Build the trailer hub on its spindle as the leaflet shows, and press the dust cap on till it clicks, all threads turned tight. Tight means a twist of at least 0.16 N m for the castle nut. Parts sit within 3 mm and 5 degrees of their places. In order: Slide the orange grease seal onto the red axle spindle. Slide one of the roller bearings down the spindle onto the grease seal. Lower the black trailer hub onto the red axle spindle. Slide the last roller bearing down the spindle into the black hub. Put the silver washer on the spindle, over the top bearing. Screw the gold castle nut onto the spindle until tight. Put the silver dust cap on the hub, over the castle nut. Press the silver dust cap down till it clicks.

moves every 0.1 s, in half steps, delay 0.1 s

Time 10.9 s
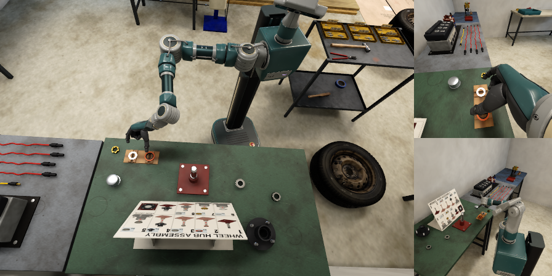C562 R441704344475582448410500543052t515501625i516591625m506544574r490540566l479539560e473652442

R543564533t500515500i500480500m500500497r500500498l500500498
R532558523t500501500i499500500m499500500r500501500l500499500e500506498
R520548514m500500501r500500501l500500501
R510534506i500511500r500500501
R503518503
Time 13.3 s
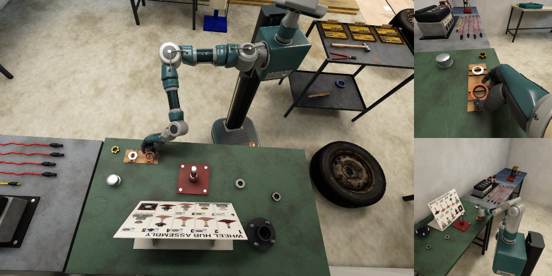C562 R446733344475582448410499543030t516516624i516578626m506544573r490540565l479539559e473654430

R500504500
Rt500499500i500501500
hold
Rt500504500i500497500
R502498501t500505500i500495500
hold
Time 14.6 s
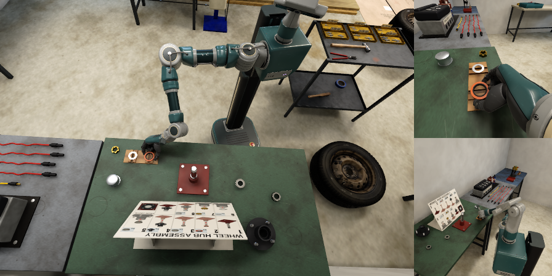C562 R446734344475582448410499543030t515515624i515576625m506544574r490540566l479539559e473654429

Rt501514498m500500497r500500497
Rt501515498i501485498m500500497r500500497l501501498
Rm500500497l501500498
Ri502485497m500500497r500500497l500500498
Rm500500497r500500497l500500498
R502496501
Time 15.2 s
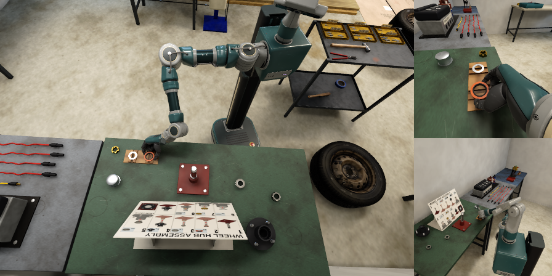C562 R446734344475582448410499543028t515516624i515575625m506544568r490540560l479539555e473654429

R504480501m500500497r500501497l500501498
R509462502500498500500
R526444506500494500500m500500497l500501498
R547434507500490500500e499498537
R566428503500486500500m500501498r500501499l500501499e500504533
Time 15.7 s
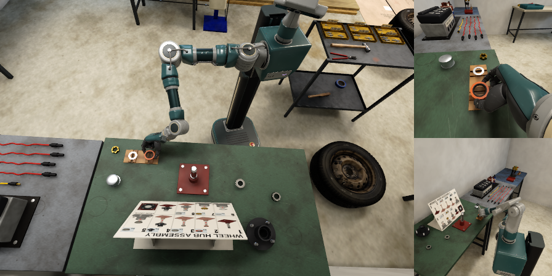C562 R450725344477582448408499540028t515516624i515575625m506544564r490541557l478541552e473653435

R579428496500484500500
R584432489500482500500
R584436482500482500500r499502499
R582436474500480498500
R583438468500480498500
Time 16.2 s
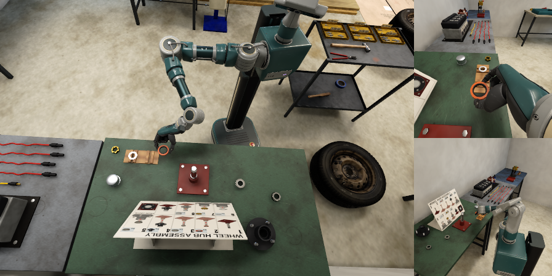C562 R471707341485582445403499526029t515516624i515575625m506545563r490542556l478542551e473653437

R581440460498480500500
R579442453498480500500
R575446443500482500500
R571452436500482500500
R563466434500484500500
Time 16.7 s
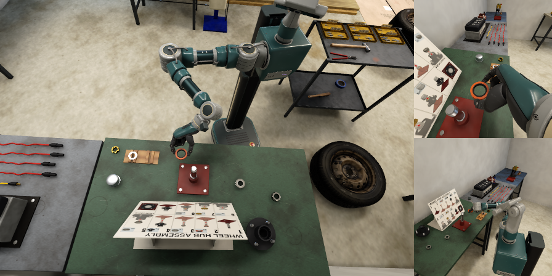C562 R492691328495582443400500508029t515516624i515575625m506545563r490543556l478542551e474654421

R551480437500488500500
R533500457
R516516480498496500500
R505514495
R500506502t502516498
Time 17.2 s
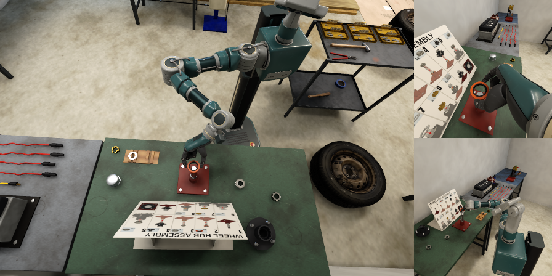C562 R501691316500582443400500500029t515516624i515575625m506545563r490543556l478542551e477655411

R503500503500500498500
hold
hold
R500498502
hold
hold
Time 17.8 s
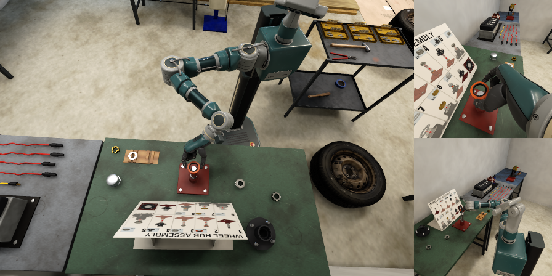C562 R501691316501582442400501500029t516516624i515575625m506545563r490543556l478542551e477655411

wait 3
R501498504
hold
R503498503
hold
hold
R503498505
R504502507
R502508508
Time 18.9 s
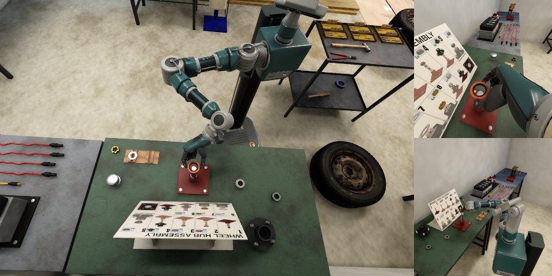C562 R501691317501582442400501500029t516516624i515575625m506545563r490543556l478542551e477655411

R501512504
R502516501
R502520501
R503520503
R501520504
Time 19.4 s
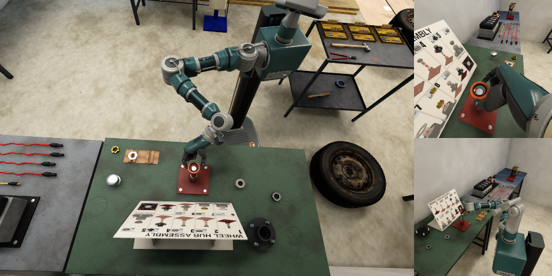C562 R502696317501582442400501500029t516516624i515575625m506545563r490543556l478542551e477655411

R501522504
R500528502
R502536501
R502544501
R502550501
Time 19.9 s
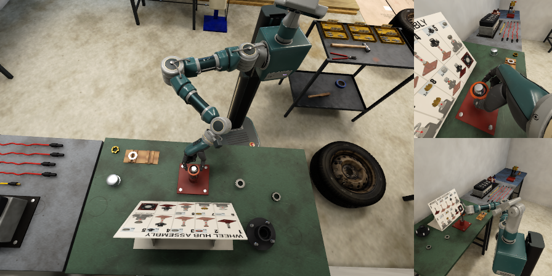C562 R502704317501582442400501500029t516516624i515575625m506545563r490543556l478542551e477656411

R500548502
R501548504
R501544504
R502536501
R502526501
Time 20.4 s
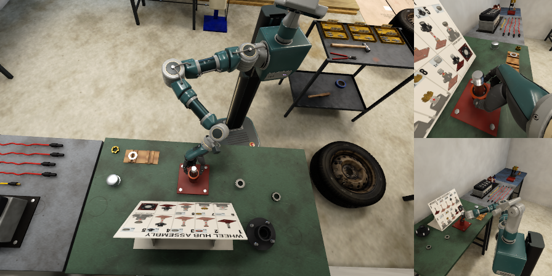C562 R501717317501582443400501500029t516516624i515575625m506545563r490543556l478542551e478658409

R503512503
R501502504
hold
hold
R502498501
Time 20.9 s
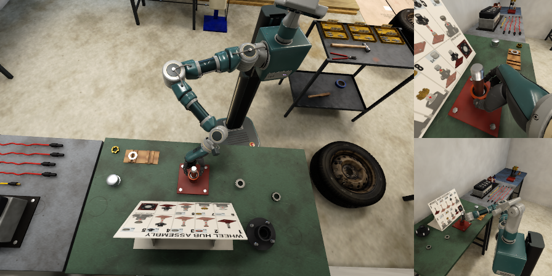C562 R502720317501582443400501500029t516516624i515575625m506545563r490543556l478542551e478658408

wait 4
R504498501
R504500501
R502504501
R501506504
R501504504
R500502502
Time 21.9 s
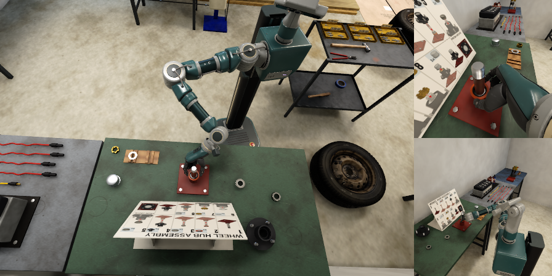C562 R502721317501582442400501500029t516516624i515575625m506545563r490543556l478542551e478659408

R500502502
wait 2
Rt500512498i501490498
R502498501t500504500i500496500
Rt500499500i500501500
R502496501t500498500i500501500
Rt500498500i500501500
R501494504t500498500i500502500
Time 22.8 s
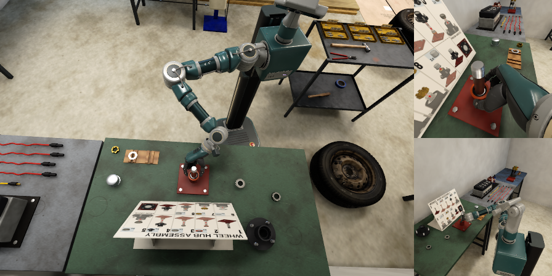C562 R502721317501582443400501500032t516514625i515577625m506545563r490543556l478542551e478659408

R501490504t500496500i500505500m500500502r500499501l500499501
R502486501t499498500m500499505r500499502l500500503
R502486501i500503500m500500506r500498506l500499503
R502486501m500500506r500499504l501498506
Rm500500506r501497504
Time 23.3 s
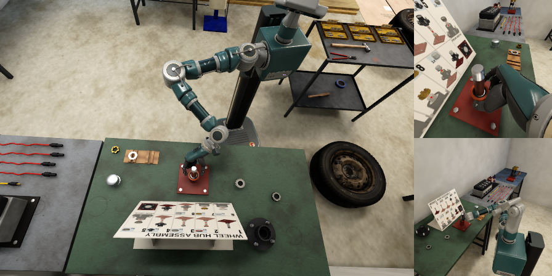C562 R502718317501582442400501500037t515511625i515582625m506544569r490541560l478540555e478658408

Rm500499505r500498503l500500503
Rr500499503l500500502
Rr500500502
Rt500502500i500497500m500500501r500501503l501499502
Rt500508500i500492500
Rt500511500i500488500
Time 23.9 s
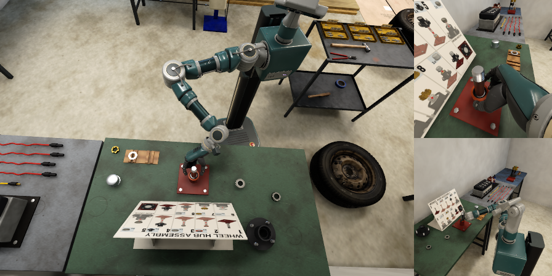C562 R502718317501582442400501500035t515512625i515581625m506543574r490539565l478539559e478658408

Rt500511500i500490500
Rt500503499i500496499
Rt501508498i501491498m500500497r500501498l500501498
R500498502500500502500t500509498i501489498r500500497l501500497
R502502501t500507499i501491499m500500497r500500497l501500497
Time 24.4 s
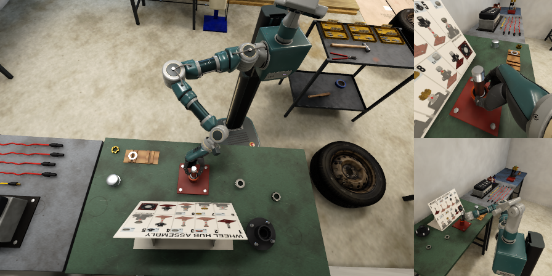C562 R502718317500582443400500500019t515523624i515570625m506544572r490540564l479539558e478658408

R504506501499500502500m500500497r500500497l501500497
R504508501499500502500t500508499i501491498m500500497r500500497
R504510499501500504500t500510498i501489497m500500497r500500497l500500498
R504514499t500511498i501487497m500500497r500500497l500500498
R502516500500500502500t500513497i501486496m500500497l500500498
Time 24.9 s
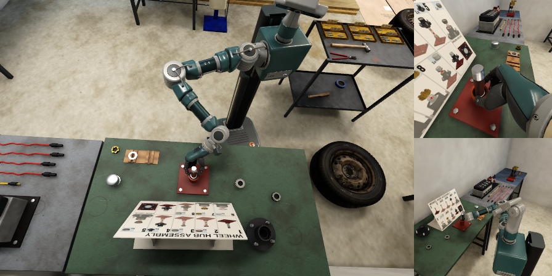C562 R502718317498581442400498500018t516523624i515570625m506544568r490540560l479539555e478659407

R502520500500500502500m500500497r500501497l500501498
R502520500t500513497m500500497l500501498
R502522500503500503500
R502522500
R501522498m500501498r499501499l500501499
